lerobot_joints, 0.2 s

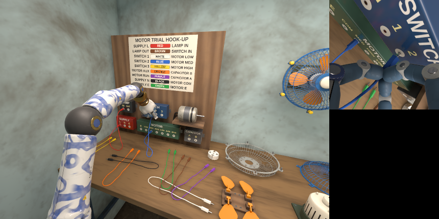R joints -24 22 -21 69 0 50 71, 694 68 209, 64 -5 -77, 31 -89 32, 1, tips 0 -9 133, 6 3 130, -8 6 133. Torso joints 327. Base. Camera -66 -306 547, 88 35 -33, 37 -93 2
{"j1.pos": -24.0, "j2.pos": 22.2, "j3.pos": -21.2, "j4.pos": 69.2, "j5.pos": 0.4, "j6.pos": 50.5, "j7.pos": 71.3, "grip.pos": 1, "thumb_x.pos": 0.0, "thumb_y.pos": -9.3, "thumb_z.pos": 133.2, "index_x.pos": 5.7, "index_y.pos": 3.2, "index_z.pos": 130.4, "middle_x.pos": -7.8, "middle_y.pos": 6.0, "middle_z.pos": 133.4, "t1.pos": 326.5, "forward.pos": 0.0, "left.pos": 0.0, "turn_left.pos": 0.0}

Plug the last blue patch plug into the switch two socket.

{"j1.pos": -23.5, "j2.pos": 23.1, "j3.pos": -21.1, "j4.pos": 68.1, "j5.pos": 0.9, "j6.pos": 50.6, "j7.pos": 71.0, "grip.pos": 0, "thumb_x.pos": 0.0, "thumb_y.pos": -4.3, "thumb_z.pos": 130.0, "index_x.pos": 2.6, "index_y.pos": 1.2, "index_z.pos": 128.3, "middle_x.pos": -0.8, "middle_y.pos": 1.1, "middle_z.pos": 128.2, "t1.pos": 326.5, "forward.pos": 0.1, "left.pos": 0.0, "turn_left.pos": 0.0}
